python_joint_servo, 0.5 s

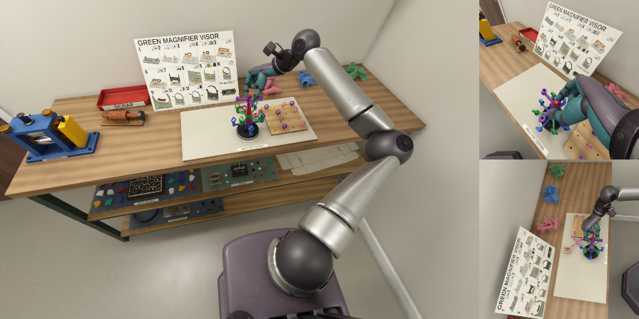R joints 53 79 111 79 -62 76 14, 594 27 197, -26 37 -89, 89 45 -7, 11, tips 16 29 124, 16 66 125, 7 45 63, -10 43 56, -22 42 51. Torso joints 627. Base. Camera 14 143 642, 57 -8 -82, -13 -99 0
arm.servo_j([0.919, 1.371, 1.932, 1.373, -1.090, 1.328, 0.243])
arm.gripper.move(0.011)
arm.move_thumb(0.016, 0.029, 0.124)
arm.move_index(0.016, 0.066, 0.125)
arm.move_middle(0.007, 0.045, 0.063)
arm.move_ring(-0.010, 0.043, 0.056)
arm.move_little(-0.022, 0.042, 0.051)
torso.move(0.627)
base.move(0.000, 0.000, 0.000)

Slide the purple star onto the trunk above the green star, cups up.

arm.servo_j([0.957, 1.343, 1.912, 1.481, -1.176, 1.243, 0.248])
arm.gripper.move(0.000)
arm.move_thumb(0.017, 0.043, 0.120)
arm.move_index(0.017, 0.053, 0.121)
arm.move_ring(-0.011, 0.042, 0.056)
arm.move_little(-0.021, 0.041, 0.052)
